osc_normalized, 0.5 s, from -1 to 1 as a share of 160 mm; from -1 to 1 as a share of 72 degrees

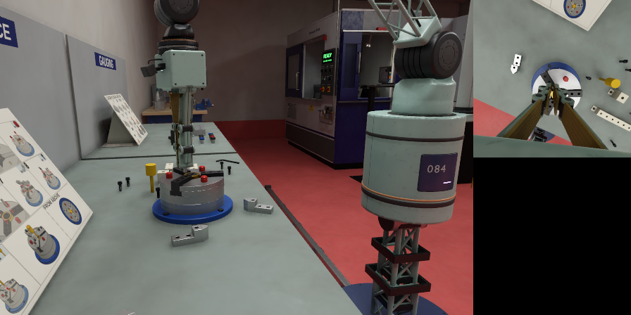R 220 -766 140, 0 0 -100, -94 -34 0, 6. Camera 977 -755 307, -96 15 -22, 15 99 -1

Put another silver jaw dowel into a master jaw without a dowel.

[0.001, -0.001, -0.048, 0.000, 0.000, 0.000, 0.99]
